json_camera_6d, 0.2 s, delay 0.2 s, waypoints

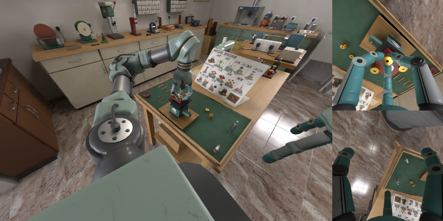R 309 103 244, 0 71 70, -52 -60 61, 142, tips 0 -82 147, 71 41 147, -71 41 147. L 77 -74 579, 0 71 71, -93 26 -27, 18, tips 0 16 146, 15 -8 147, -15 -9 147. Base. Head 59 45. Camera 538, 0 -71 -70
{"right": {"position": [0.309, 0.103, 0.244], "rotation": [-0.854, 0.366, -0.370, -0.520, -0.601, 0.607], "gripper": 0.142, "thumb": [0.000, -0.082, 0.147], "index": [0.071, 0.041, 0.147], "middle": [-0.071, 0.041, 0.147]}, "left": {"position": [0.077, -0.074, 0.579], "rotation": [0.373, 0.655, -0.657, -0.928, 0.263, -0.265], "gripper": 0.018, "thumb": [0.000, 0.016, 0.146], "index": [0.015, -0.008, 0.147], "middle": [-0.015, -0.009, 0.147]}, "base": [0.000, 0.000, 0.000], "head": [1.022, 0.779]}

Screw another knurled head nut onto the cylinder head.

{"right": {"position": [0.309, 0.103, 0.244], "rotation": [-0.854, 0.366, -0.369, -0.520, -0.601, 0.607], "gripper": 0.142, "thumb": [0.000, -0.082, 0.147], "index": [0.071, 0.041, 0.147], "middle": [-0.071, 0.041, 0.147]}, "left": {"position": [0.077, -0.068, 0.585], "rotation": [0.363, 0.650, -0.667, -0.932, 0.260, -0.254], "gripper": 0.004, "thumb": [0.000, 0.005, 0.141], "index": [0.000, -0.001, 0.139], "middle": [-0.001, 0.000, 0.139]}, "base": [0.000, 0.000, 0.000], "head": [1.021, 0.779]}
